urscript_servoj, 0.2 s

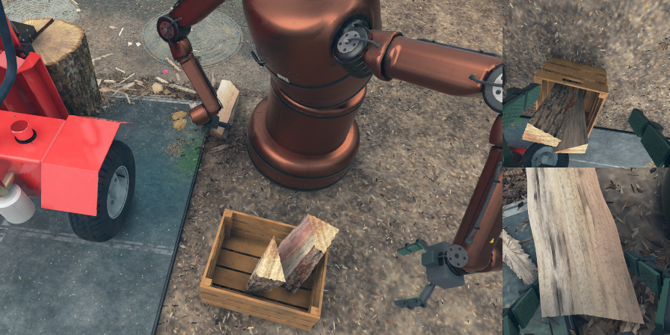R joints 54 45 -105 90 58 -59 35, 275 -318 39, -49 -24 -84, -63 76 15, 123. L joints 75 124 -110 92 163 -44 -116, 362 707 443, 21 -29 -93, 80 60 0, 138. Torso joints 11. Camera 945 672 1416, -40 -42 -82, -79 61 7
servoj([0.9483, 0.7883, -1.8260, 1.5666, 1.0147, -1.0356, 0.6057]) # right
rq_move(27) # right
servoj([1.3022, 2.1580, -1.9141, 1.6042, 2.8482, -0.7617, -2.0234]) # left
rq_move(0) # left
set_torso([0.011])

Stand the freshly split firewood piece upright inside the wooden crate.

servoj([0.9440, 0.7901, -1.8212, 1.5569, 1.0459, -1.0135, 0.5690]) # right
rq_move(101) # right
servoj([1.3007, 2.1609, -1.9101, 1.6077, 2.8447, -0.7612, -2.0196]) # left
